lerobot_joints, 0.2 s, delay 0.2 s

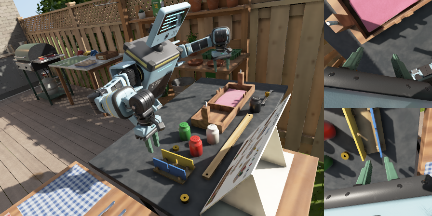R joints 128 69 -83 72 89 -101 1, 527 -567 915, 1 1 -100, 3 -100 -1, 31. L joints 134 45 -81 109 103 -103 20, 478 209 969, 0 1 -100, -71 -70 0, 70. Torso joints 314. Base. Camera 1022 -999 1425, -61 64 -47, 77 61 -17
{"right_j1.pos": 127.8, "right_j2.pos": 69.4, "right_j3.pos": -82.9, "right_j4.pos": 72.1, "right_j5.pos": 88.6, "right_j6.pos": -101.0, "right_j7.pos": 1.2, "right_grip.pos": 28, "left_j1.pos": 134.3, "left_j2.pos": 45.2, "left_j3.pos": -81.4, "left_j4.pos": 108.7, "left_j5.pos": 103.1, "left_j6.pos": -103.4, "left_j7.pos": 20.4, "left_grip.pos": 63, "t1.pos": 314.0, "forward.pos": 0.0, "left.pos": 0.0, "turn_left.pos": 0.0}

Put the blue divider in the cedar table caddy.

{"right_j1.pos": 127.8, "right_j2.pos": 69.0, "right_j3.pos": -82.9, "right_j4.pos": 71.5, "right_j5.pos": 88.5, "right_j6.pos": -101.0, "right_j7.pos": 1.5, "right_grip.pos": 28, "left_j1.pos": 134.2, "left_j2.pos": 45.0, "left_j3.pos": -81.5, "left_j4.pos": 108.4, "left_j5.pos": 103.0, "left_j6.pos": -103.4, "left_j7.pos": 20.1, "left_grip.pos": 63, "t1.pos": 313.9, "forward.pos": 34.2, "left.pos": -3.9, "turn_left.pos": -0.3}
